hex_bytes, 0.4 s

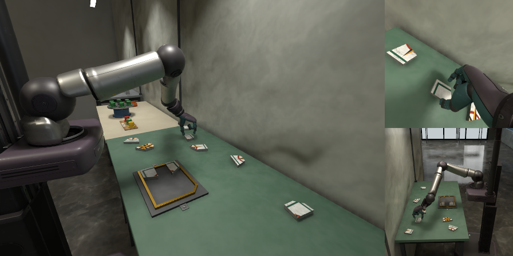R -19 384 954, 2 100 0, 94 -2 34, 33, tips 15 14 124, 15 80 125, 6 43 74, -9 40 66, -22 39 60. Base. Camera 425, 0 35 94, 100 0 0

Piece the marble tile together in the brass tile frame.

7FB7F98BC800800800BB87FF8428008007BE800800800800800800800800800800800800800
